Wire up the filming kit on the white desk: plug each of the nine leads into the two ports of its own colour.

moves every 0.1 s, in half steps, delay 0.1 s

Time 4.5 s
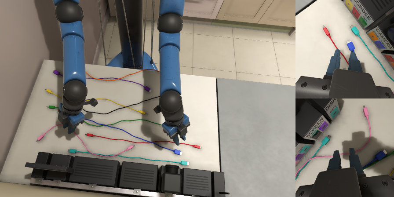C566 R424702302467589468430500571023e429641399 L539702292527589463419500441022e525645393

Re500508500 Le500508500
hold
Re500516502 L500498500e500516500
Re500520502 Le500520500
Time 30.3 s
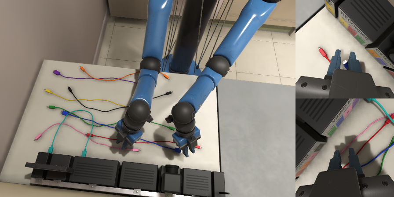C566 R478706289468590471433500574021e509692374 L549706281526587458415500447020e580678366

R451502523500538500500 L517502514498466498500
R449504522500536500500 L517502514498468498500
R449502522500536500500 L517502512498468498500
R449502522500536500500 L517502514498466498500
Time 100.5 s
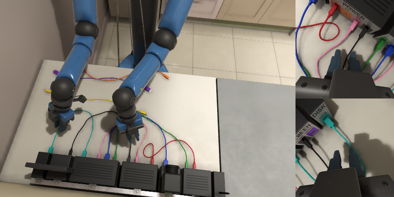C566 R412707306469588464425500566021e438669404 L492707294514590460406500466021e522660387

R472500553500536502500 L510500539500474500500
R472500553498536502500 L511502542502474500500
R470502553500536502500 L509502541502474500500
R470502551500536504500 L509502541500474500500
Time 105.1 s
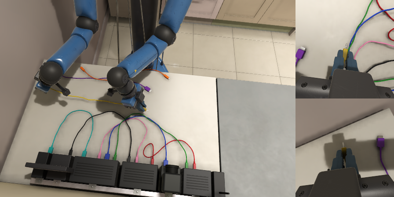C566 R386706354448584517532500595010e435675419 L501706328540591485466500406010e523668400

R500498500
hold
B500505500
R500500500 B500515500
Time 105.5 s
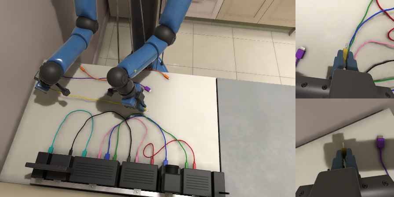C566 R386706353448584517532500595010e435675419 L501706328540591485466500406010e523668400

B500525500
B500535500
B500543500
B499550499
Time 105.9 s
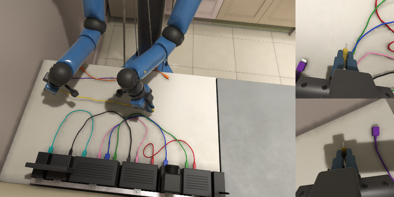C566 R398706352448584517532500595010e445675418 L512706327540590485466500406010e533668399

B499555499
B499558499
B499559500
B499560500
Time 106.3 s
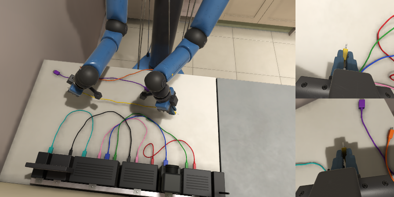C566 R423706350448584518532500595010e469675416 L538706325540591485465500406010e557668397

B499559499
B500556499
B500551500
B499544500
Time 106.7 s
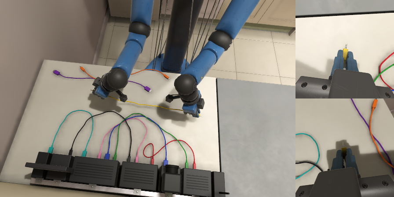C566 R449705348448583518532500595010e495675413 L564706322539591485465499406010e584668395

B499536500
B500527500
B500517500
B500508500
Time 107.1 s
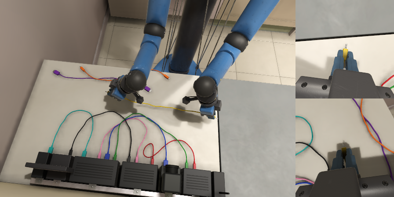C566 R464705346448583518532500595010e512675412 L579706321539591485465499406010e600668393

hold
hold
hold
hold
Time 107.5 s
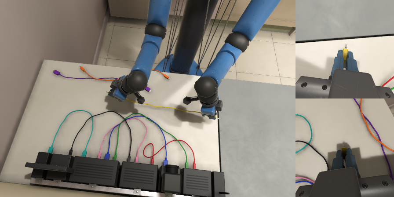C566 R464706346448584518532500595010e514675411 L579706320540591485465500406010e602668393

hold
hold
hold
hold
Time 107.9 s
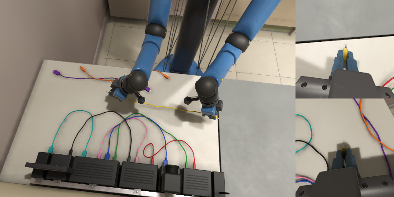C566 R465706346448584518532500595010e514675411 L580706320539591485465499406010e602668393

hold
R507498495500492500500 L500498496500506500500
R518498486500484500500 L501498488500514500500
R531498475500474500500 L501498478500520500500
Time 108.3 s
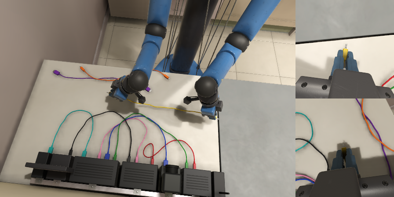C566 R466706345447584516528500596010e514675412 L579706320539591484462500407010e602668393

R540498466500468500500 L500498468500526500500
R547500459500466500500 L498498464500528500500
R549500455500464500500 L498498462500528500500
R549498455500464500500 L498498462498528500500
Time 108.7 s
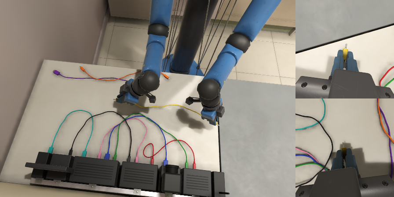C566 R475705337445583503504500600010e517675413 L579705312535591477445500417010e603668391

R549498455500464500500 L500498462498530500500
R551498456498464498500 L500498462500530500500
R551498458498464498500 L498498462500528500500
R549498457500464500500 L499498460498528500500
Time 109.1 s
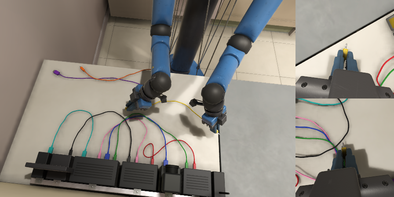C566 R486705327447584487476500597010e520675412 L579705304529590469427500431010e603667389

R549498455500464500500 L499498460498528500500
R549498455500466500500 L498498462500528500500
R551500458500466500500 L498498462500528500500
R551498458500464500500 L500496462500528500500
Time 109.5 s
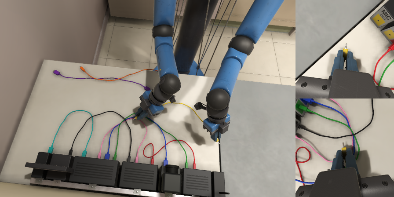C566 R497705317452584474451499587010e522675410 L578705295522590463414500449010e604665386

R551498456500464500500 L498498462500528500500
R549498455500464498500 L498498462500528500500
R549500455500464498500 L498498462498530502500
R549500457498464500500 L500498462498528502500
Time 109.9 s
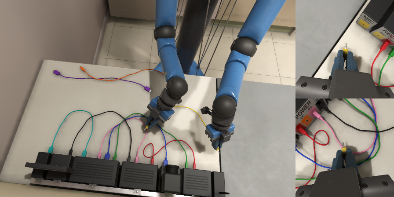C566 R509705307461584462429499570010e524674407 L578705286513590459405500469010e605663381

R549498457498464500500 L500500462500528500500
R551500458500464500500 L498498462500528500500
R551500456500464500500 L498500462500528500500
R549500455500466498500 L498500464500528500500
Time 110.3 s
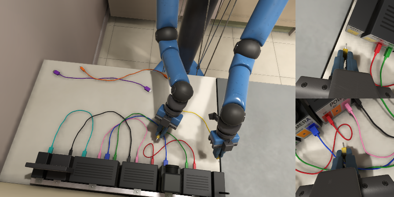C566 R520705297473584452412499548010e526672403 L578705277504590457400500491010e606660376

R549498457500466498500 L499506470500526500500
R549498459500464500500 L500520480498520500500
R545498463498464500500 L501532490498512500500
R531498473500472500500 L500528498500506500500
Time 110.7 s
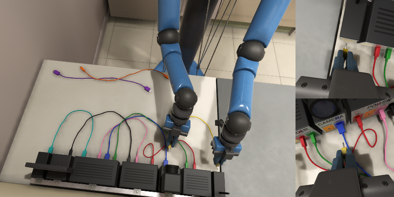C566 R531705287487584447402499522010e527669397 L578708271497590457400500508010e607657372

R518498484500482500500 L498520500
R509498493500490500500
L500502502
hold
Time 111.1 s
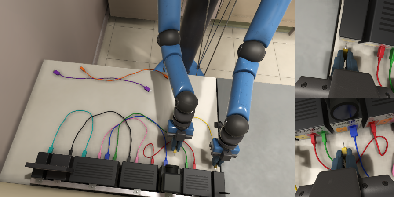C566 R535705284494584446400499510010e527667394 L578712271496590457400500510010e607657371

hold
L500498500
hold
L498498498
L497498494
L497498492
